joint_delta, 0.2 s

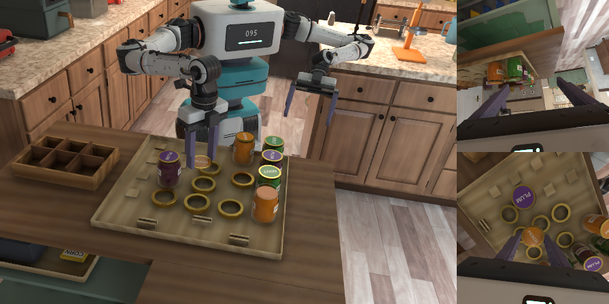R joints 92 51 -80 72 88 -102 9, 542 -380 1028, 0 0 -100, -22 98 0, 62. L joints 73 56 -82 133 39 -41 48, 478 36 1048, 60 -64 -47, 73 69 0, 128. Torso joints 390. Base. Camera 1337 -789 1636, -71 44 -54, 48 87 8

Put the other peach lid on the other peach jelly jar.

R498488500487497501464496 L500500500500500501500500
